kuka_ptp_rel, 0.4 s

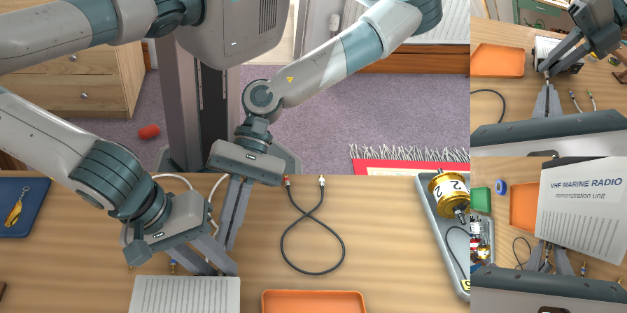R joints -39 102 33 107 114 -53 56, 567 -451 58, 34 41 -85, -55 -65 -53, 27. L joints 99 -17 -109 93 36 -45 111, 522 -408 49, 44 -70 -57, -65 -68 34, 4. Torso joints 470. Camera 879 -677 677, -56 46 -69, 63 77 0

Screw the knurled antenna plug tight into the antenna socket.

R: PTP_REL {A1 -8.77, A2 20.10, A3 5.58, A4 -0.66, A5 -10.99, A6 -18.54, A7 19.74}
R: GRIP(32.1)
L: PTP_REL {A1 0.10, A2 -0.07, A3 0.03, A4 0.00, A5 0.10, A6 -0.03, A7 -0.01}
L: GRIP(0.0)
